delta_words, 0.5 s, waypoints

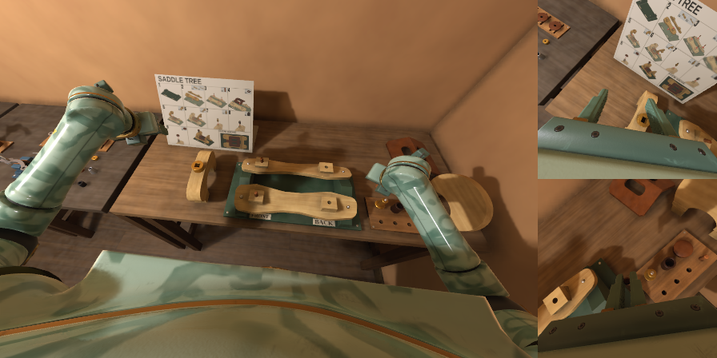R 370 497 314, 34 82 45, 80 -1 -59, 10. L -354 377 410, -17 78 60, 96 0 27, 66. Base. Camera 651, 0 84 55, 100 0 0

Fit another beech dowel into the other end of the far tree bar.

R left 135 up 11 away 92 ccw 14 close 10 L right 0 tipaway 0 B500500500
